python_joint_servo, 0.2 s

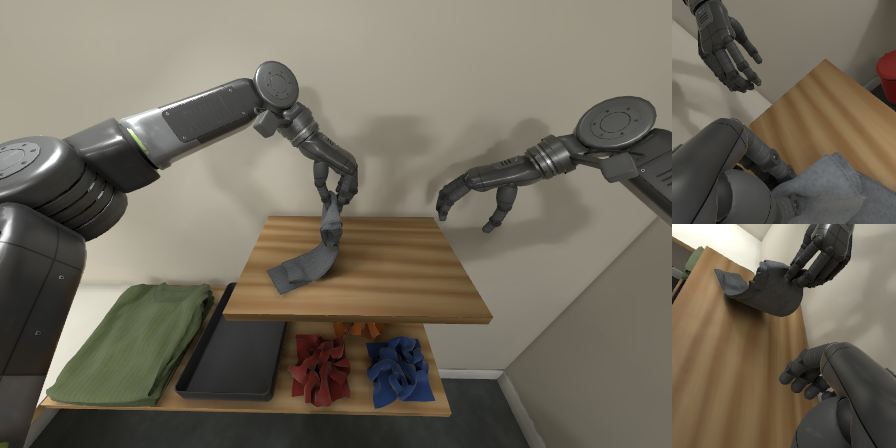R joints 88 62 -59 93 117 -82 -34, 450 -260 453, 5 13 -99, 34 93 14, 70, tips 14 4 124, 21 89 125, 4 89 126, -13 89 122, -27 89 109. L joints 110 21 -89 70 130 -77 -43, 481 -1 474, 0 0 -100, 9 100 0, 4, tips 18 -35 125, 22 -54 127, 4 -54 126, -13 -47 121, -28 -49 109. Torso joints 399. Base. Head 0 35. Camera 81 -2 707, 81 0 -58, 0 -100 0
right.servo_j([1.542, 1.082, -1.037, 1.619, 2.050, -1.434, -0.590])
right.gripper.move(0.070)
right.move_thumb(0.014, 0.004, 0.124)
right.move_index(0.021, 0.089, 0.125)
right.move_middle(0.004, 0.089, 0.126)
right.move_ring(-0.013, 0.089, 0.122)
right.move_little(-0.027, 0.089, 0.109)
left.servo_j([1.927, 0.358, -1.548, 1.215, 2.274, -1.343, -0.758])
left.gripper.move(0.004)
left.move_thumb(0.018, -0.035, 0.125)
left.move_index(0.022, -0.054, 0.127)
left.move_middle(0.004, -0.054, 0.126)
left.move_ring(-0.013, -0.047, 0.121)
left.move_little(-0.028, -0.049, 0.109)
torso.move(0.399)
base.move(0.000, 0.000, 0.000)
head.move(0.001, 0.618)

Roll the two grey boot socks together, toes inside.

right.move_thumb(0.015, 0.004, 0.124)
right.move_middle(0.004, 0.090, 0.126)
right.move_ring(-0.012, 0.089, 0.122)
right.move_little(-0.028, 0.092, 0.108)
left.servo_j([1.936, 0.365, -1.539, 1.216, 2.279, -1.355, -0.753])
left.gripper.move(0.000)
left.move_thumb(0.017, -0.057, 0.117)
left.move_index(0.020, -0.040, 0.122)
left.move_middle(0.004, -0.048, 0.123)
